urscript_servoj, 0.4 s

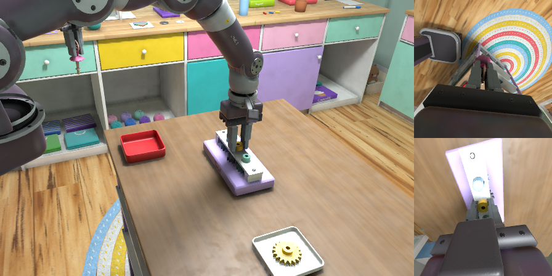R joints 13 68 12 59 0 40 -71, 555 -300 77, 0 0 -100, 85 -53 0, 25. L joints 9 35 21 85 0 39 -100, 493 261 212, 0 0 -100, 100 0 0, 14. Torso joints 790. Base. Camera -119 -693 594, 68 50 -54, 61 -80 3
servoj([0.2249, 1.1879, 0.2179, 1.0379, 0.0014, 0.7034, -1.2416]) # right
rq_move(187) # right
servoj([0.1606, 0.6034, 0.3730, 1.4827, 0.0036, 0.6795, -1.7370]) # left
rq_move(216) # left
set_torso([0.790])
set_base([0.000, 0.000, 0.0000])

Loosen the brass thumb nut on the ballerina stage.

servoj([0.2259, 1.1886, 0.2227, 1.0282, 0.0047, 0.7117, -2.1487]) # right
rq_move(255) # right
rq_move(232) # left
